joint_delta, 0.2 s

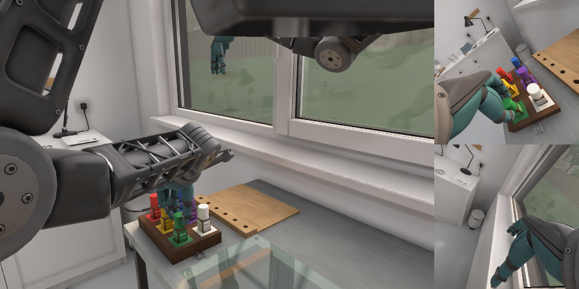R joints 58 8 -43 79 20 -90 39, 672 -45 420, 0 0 -100, 100 1 0, 96, tips 15 -12 123, 21 106 124, 4 106 125, -13 107 122. L joints -31 25 -33 124 -34 -71 73, 271 175 95, 0 0 -100, -91 -42 0, 28, tips 15 -25 125, 24 -69 125, 7 -68 125, -10 -40 66. Torso joints 492. Camera -325 234 432, 93 -25 -27, -26 -96 -3

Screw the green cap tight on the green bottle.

L501501499500499502499493t500495500i500504500m500505500r500500500
